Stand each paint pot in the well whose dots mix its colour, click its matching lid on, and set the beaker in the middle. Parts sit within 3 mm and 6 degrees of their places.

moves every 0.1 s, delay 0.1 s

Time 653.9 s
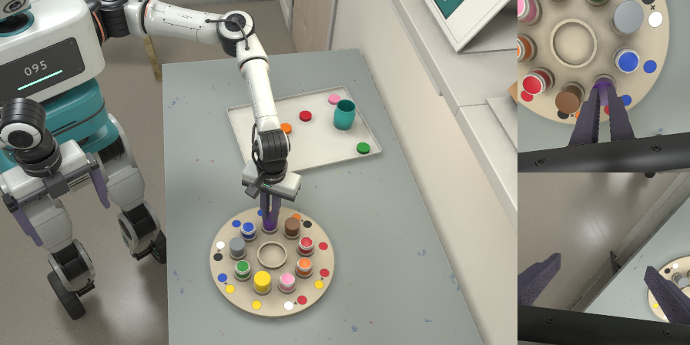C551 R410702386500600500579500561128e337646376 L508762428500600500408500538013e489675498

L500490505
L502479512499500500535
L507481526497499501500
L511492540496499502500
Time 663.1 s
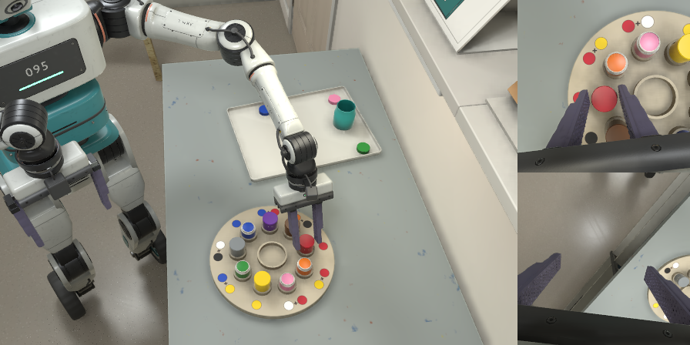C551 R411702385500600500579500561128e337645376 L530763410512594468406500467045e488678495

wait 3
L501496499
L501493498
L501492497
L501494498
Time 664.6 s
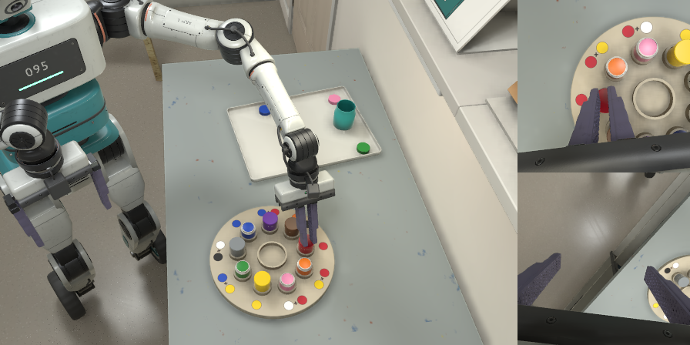C551 R411702385500600500579500561128e337645376 L530760409512594468406500467013e487677494

hold
L500503500
L500505500
L499507500
L499510500
L499514500
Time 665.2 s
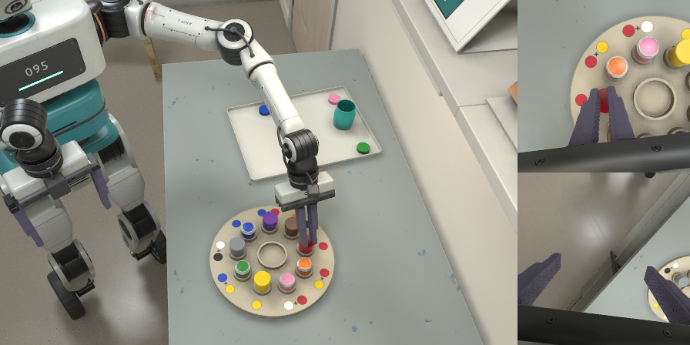C551 R410702385500600500579500561128e337645376 L531761409512594468406501467013e487678494

L499518501
L499520501
L499520501
hold
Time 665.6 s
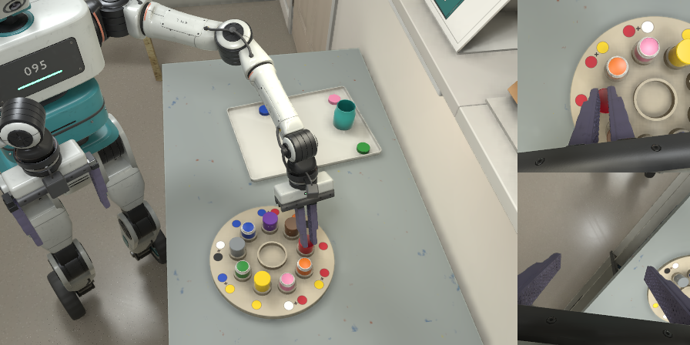C551 R410702386500600500579500561128e337645376 L531761409512593467406501466013e487678494

hold
L499515501
L499508501
L499495502
L498483505500501500535
L498478518499504500500
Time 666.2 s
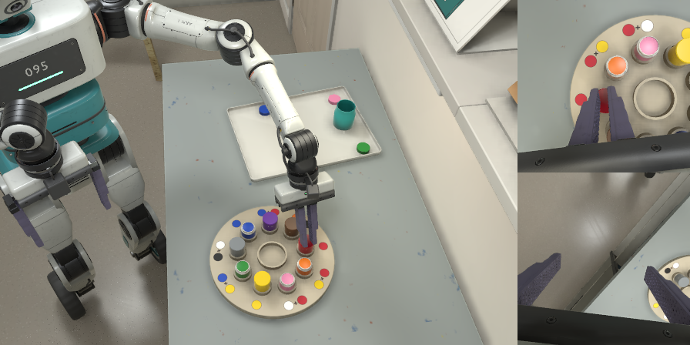C551 R411702385500600500579500561128e337646376 L530760410512594468406500467013e488676496

L496484533499506500500
L496494543498508500500
L495502548498510500500
L494505550498510500500
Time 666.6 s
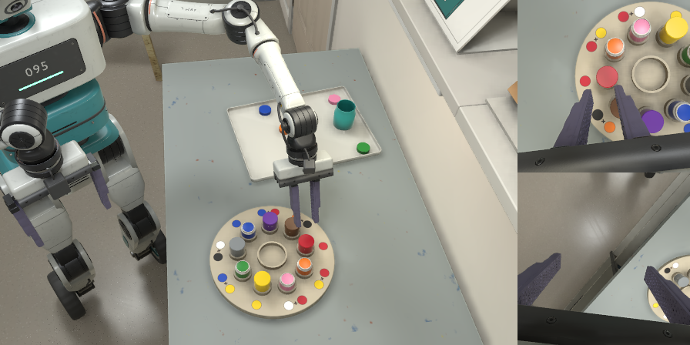C551 R411702385500600500579500561128e337645376 L529754422510593465403501475045e491673511

L494505550499510500500
L495505550499510500500
L495505550498510501500
L494506551498510501500
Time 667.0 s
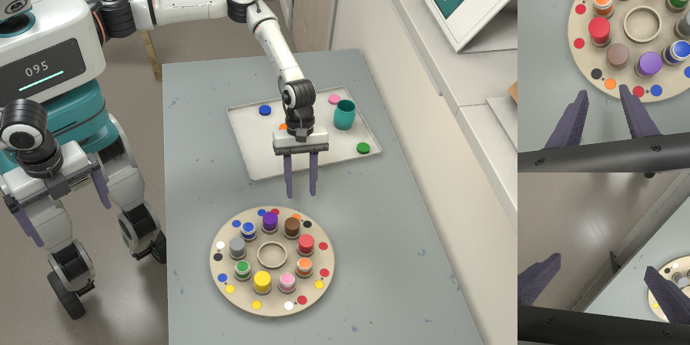C551 R411702385500600500579500561128e337645376 L527756447504592461400501492048e489675540

L494506551499510501500
L494505551499510500500
L494505550499510500500
L495506550498510501500
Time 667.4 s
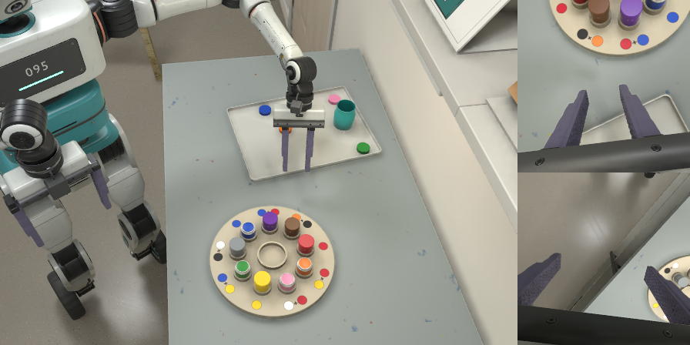C551 R411702385500600500579500561128e337645376 L525758467499591459400501505048e484677554

L495505550498510501500
L495505551499510501500
L494506551499511501500e482504521
Re500502500 L494506551499511501500e483506520
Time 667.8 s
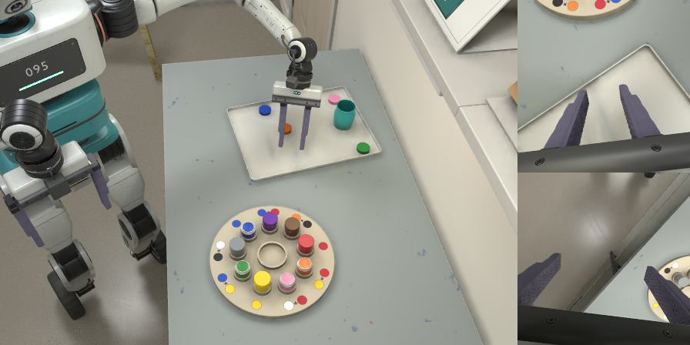C551 R411702385500600500579500561128e337645376 L523760490492590457402500520048e476677567

L495506550498510500500
L496509543498509500500
L496516537500507501500
L498520523500504501500
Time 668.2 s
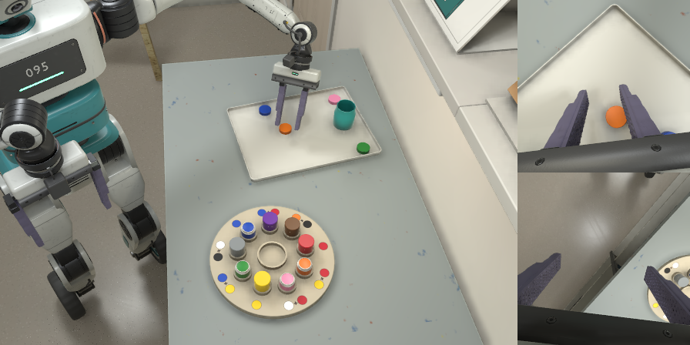C551 R411702385500600500579500561128e337646376 L521764511485588456406501534048e469679574

L499522511500502500500
L500517503
L500511500
hold
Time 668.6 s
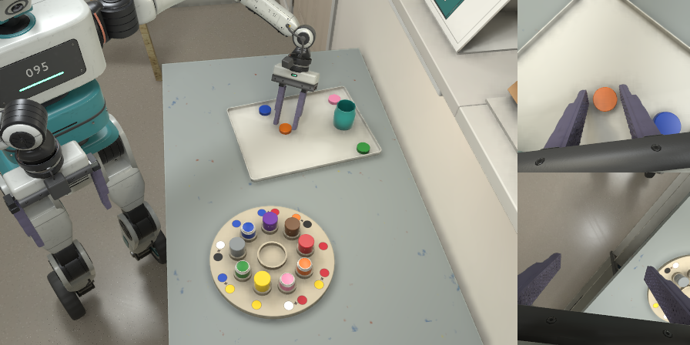C551 R411702385500600500579500561128e337646376 L521772517482588456408500538048e470679573

hold
hold
L500503500
L500505500500500500485
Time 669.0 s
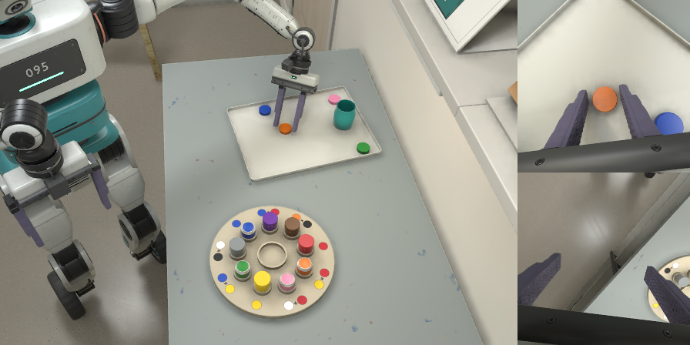C551 R411702385500600500579500561128e337646376 L521774517483588457408500538048e471679572

hold
hold
hold
hold
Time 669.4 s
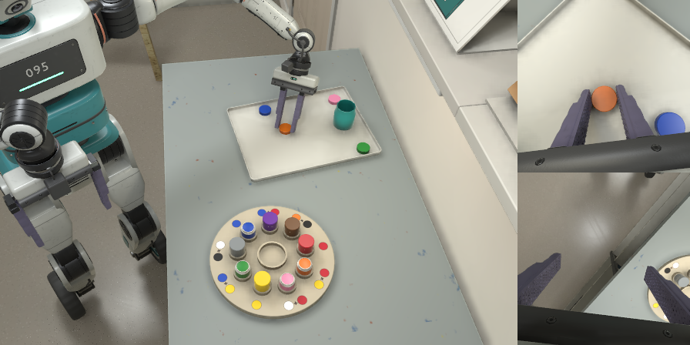C551 R411702385500600500579500561128e337646376 L521774517482588457408500538038e471679572

hold
L500500500500500500493
hold
L500500500500500500504
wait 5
L500494500
L500486499
L500478495500499500500
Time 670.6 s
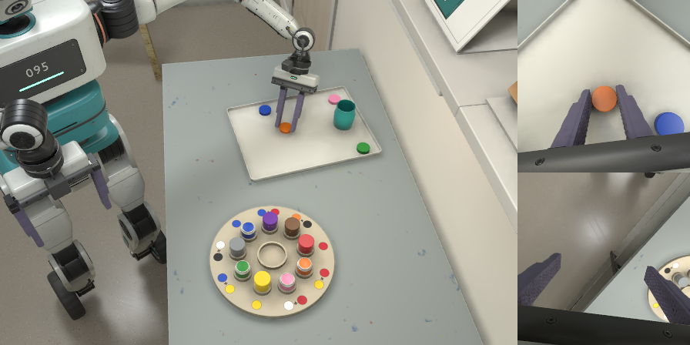C551 R411702385500600500579500561128e337646376 L521771517483588457408500538038e470679573

L501474488500497500500
L502479473500494501500
L503486459500491501500
L504492450500490500500
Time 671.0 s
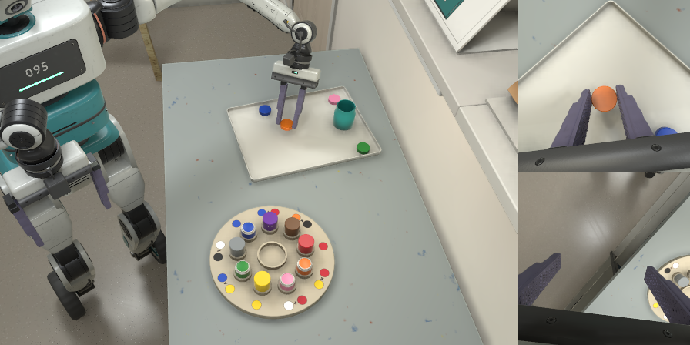C551 R411702385500600500579500561128e337646376 L521763509485588456405500532038e469678574

L505494446500488499500
L505494445499488500500
L505494446499488500500
L504494447500487500500
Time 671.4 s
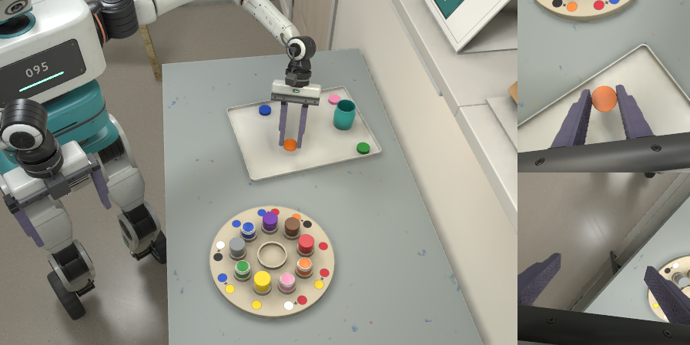C551 R411702385500600500579500561128e337646376 L523760482494588454401500513038e477678565

L504493446500487500500
Re501500500 L505494446499488500500e518495469
L505494446499488499500
L506493447500488499500
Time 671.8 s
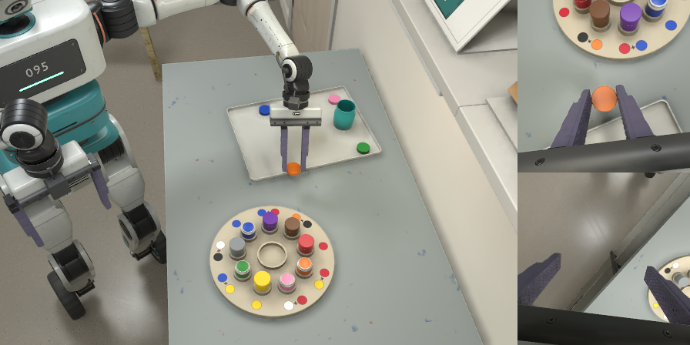C551 R411702385500600500579500561128e337646376 L524758461502588453400500496038e483677555

L504494447500488500500
L505494446500487500500
L504494447500487500500
L504494447499488500500
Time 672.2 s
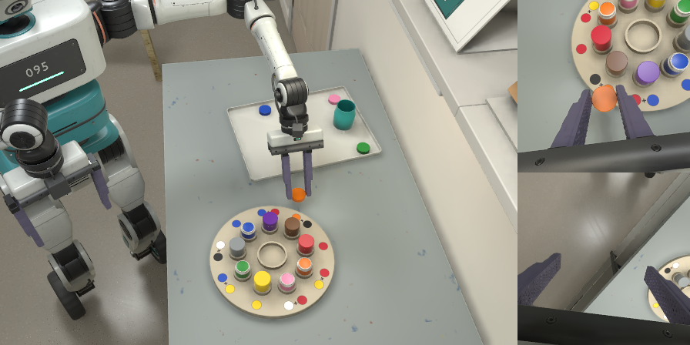C551 R411702385500600500579500561128e337646376 L526755434511589455403500476038e491674531

L505494447499488499500e504492450
L505495447500488499500
L505494448500488499500
L504496451500489500500
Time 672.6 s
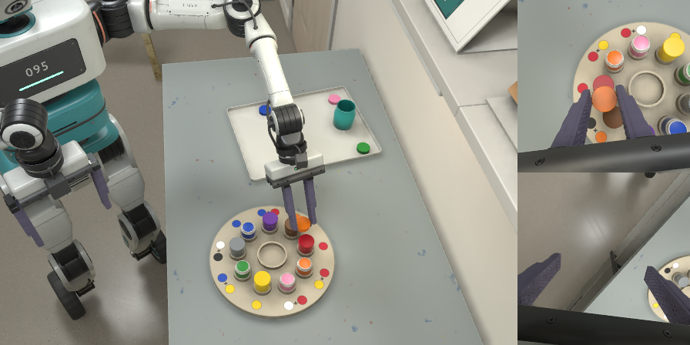C551 R411702385500600500579500561128e337646376 L527752414518589457408500461038e491672514

L504499457499490500500
L503508469499492499500
L502516481500495499500
L502516491
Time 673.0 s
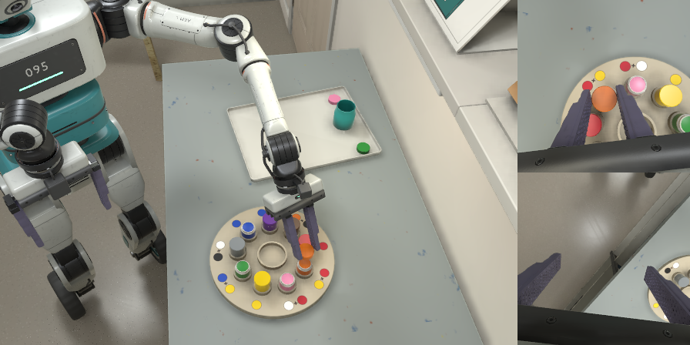C551 R411702385500600500579500561128e337646376 L528754397524589460414500449038e487674493

L501510497
L500505500
hold
hold
